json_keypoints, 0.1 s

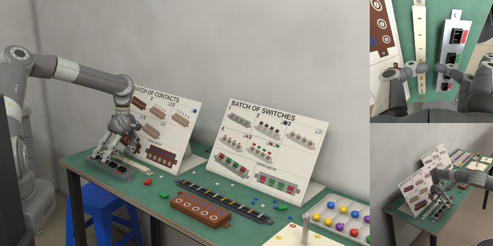R 582 -207 56, -6 4 -100, -77 63 7, 13, tips 0 -19 158, 30 121 160, 0 17 160, -30 123 159. Base. Camera -936 -588 760, 93 8 -35, 8 -100 -1
{"arm": {"points": [588.9, -212.2, 175.5, 594.5, -217.0, 54.6, 569.3, -196.5, 57.0], "thumb": [0.0, -19.1, 158.0], "index": [30.3, 121.2, 160.1], "middle": [0.0, 16.8, 160.4], "ring": [-30.3, 123.0, 158.6]}, "base": [0.0, 0.0, 0.000]}

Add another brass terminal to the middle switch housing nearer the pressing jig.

{"arm": {"points": [608.2, -222.0, 165.7, 614.6, -226.9, 44.9, 589.3, -206.5, 47.1], "thumb": [0.0, -18.9, 158.2], "index": [30.3, 123.4, 157.5], "middle": [0.0, 16.5, 159.9], "ring": [-30.3, 124.0, 157.6]}, "base": [-0.1, 0.0, 0.000]}
